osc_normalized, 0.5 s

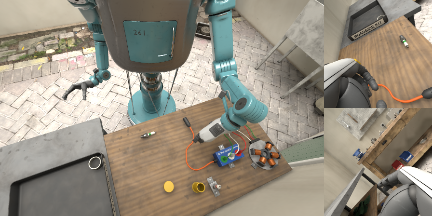R 190 -433 744, 99 -17 1, -17 -98 -7, 96, tips 15 -12 123, 21 106 124, 4 106 125. L 485 194 885, -22 8 -97, -54 82 19, 12, tips 17 -28 106, 18 -66 107, 6 -43 74. Base. Camera 661 -16 1460, -47 8 -88, 8 100 5

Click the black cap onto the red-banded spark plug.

[0.000, 0.000, 0.000, 0.000, 0.000, 0.000, -1.00, 0.000, 0.000, 0.000, 0.000, 0.000, 0.000, 0.000, 0.000, 0.000, -0.179, -0.070, -0.128, -0.501, 0.426, -0.184, 0.74, 0.000, 0.000, 0.000, 0.000, 0.000, 0.000, 0.000, 0.000, 0.000, 0.000, 0.000, 0.000]
